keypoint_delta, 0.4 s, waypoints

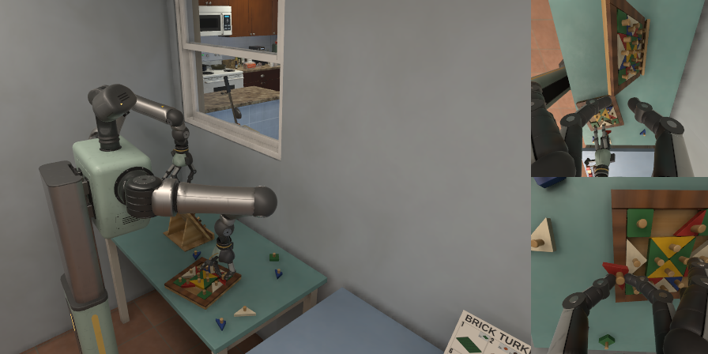R -164 1003 1268, -5 100 4, -86 -7 50, 9, tips 0 -13 145, 23 95 135, 0 14 147, -23 94 135. L -372 747 1627, 0 100 -1, 80 0 60, 23, tips 0 22 145, 23 -103 129, 0 -19 146, -23 -101 131. Base. Camera 1091, 0 41 91, 100 -1 0

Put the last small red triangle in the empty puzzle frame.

R440507497490499505503499489t500502499i500501500m500495498r500501500 L500500501503500503496500497t500500500i500500499m500500500r500498499 B500500500
